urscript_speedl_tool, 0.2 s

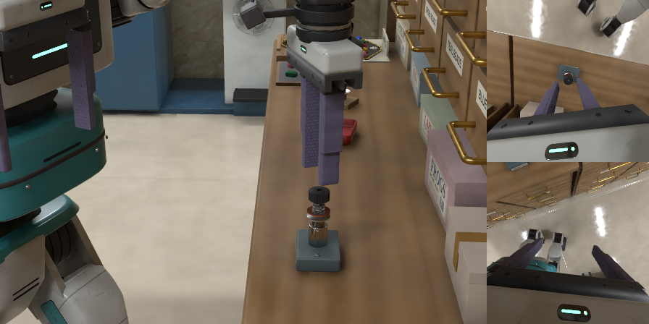R -227 337 847, 0 100 0, -49 0 -87, 128. L 91 409 924, 0 100 0, -28 0 96, 46. Camera 1400, 0 40 92, 100 1 0

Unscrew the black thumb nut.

speedl(in_tool([0.000, 0.000, 0.000, 0.00, 0.00, 0.00]), a=5) # right
rq_move(0) # right
speedl(in_tool([0.005, 0.004, 0.104, 0.00, 0.00, 0.00]), a=5) # left
rq_move(164) # left
